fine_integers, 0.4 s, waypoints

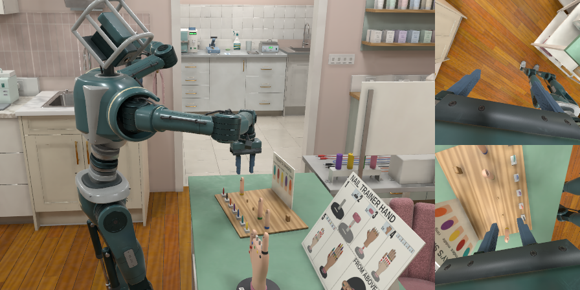R 454 -264 163, 0 0 -100, -97 24 0, 41. L 294 494 377, 0 0 -100, 0 -100 0, 110. Base. Camera -385 -1530 801, 46 82 -33, 87 -49 1
45363,-26415,16288,19368,-24735,-26,4052,29415,49427,37673,-31399,14,0,11000,0,0,0

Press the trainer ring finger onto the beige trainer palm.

49494,-18408,14443,19441,-24751,-14,4052,29409,49433,37643,-31408,15,1,11000,1,5,1
